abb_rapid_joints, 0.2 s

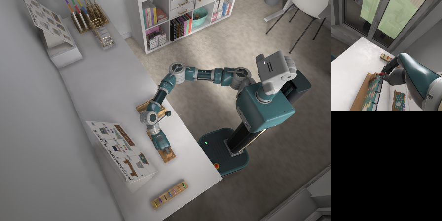R joints 84 33 -86 80 124 -69 -59, 540 -2 917, -11 10 -99, -15 98 11, 0, tips 15 39 125, 24 53 126, 7 54 125, -10 43 56, -22 42 51. Torso joints 628. Base. Camera 633 310 1990, -13 -44 -89, -95 32 -1
MoveAbsJ [84.1,33.3,-85.8,79.6,124.3,-69.3,-58.6], vmax, fine, tool0;
g_MoveTo 0.0;
Set_thumb [15.2,38.7,124.6];
Set_index [23.8,53.1,125.9];
Set_middle [6.9,54.0,124.9];
Set_ring [-10.5,43.1,55.7];
Set_little [-22.1,41.6,50.5];
Set_torso [628.5];
Set_base [0.0,0.0,0.0];

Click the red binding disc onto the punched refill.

MoveAbsJ [83.6,33.2,-85.8,79.3,124.0,-69.1,-59.1], vmax, fine, tool0;
g_MoveTo 0.5;
Set_thumb [19.2,62.7,113.6];
Set_index [20.8,41.1,120.9];
Set_middle [4.9,43.0,118.9];
Set_ring [-10.7,43.4,55.6];
Set_little [-21.5,41.1,50.7];
Set_base [-0.1,-0.1,0.0];
